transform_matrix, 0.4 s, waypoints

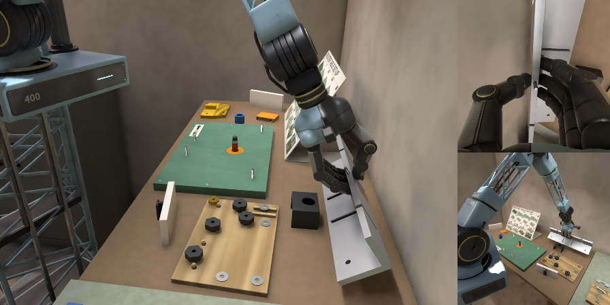R 816 195 150, 46 18 -87, -80 -33 -50, 5, tips 0 -14 173, 30 15 178, 0 15 179, -30 15 178. Base. Camera 942 -490 518, -47 77 -44, 86 52 -1
matrix: 0.382 -0.801 0.461 0.816 -0.924 -0.334 0.185 0.195 0.006 -0.496 -0.868 0.150; gripper: 0.005; thumb: 0.000 -0.014 0.173; index: 0.030 0.015 0.178; middle: 0.000 0.015 0.179; ring: -0.030 0.015 0.178
base: 0.000 0.000 0.000

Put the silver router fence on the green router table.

matrix: 0.387 -0.848 0.363 0.802 -0.922 -0.356 0.152 0.190 0.000 -0.394 -0.919 0.173; gripper: 0.000; thumb: 0.000 0.009 0.161; index: 0.030 -0.005 0.169; middle: 0.000 -0.006 0.169; ring: -0.030 -0.003 0.169
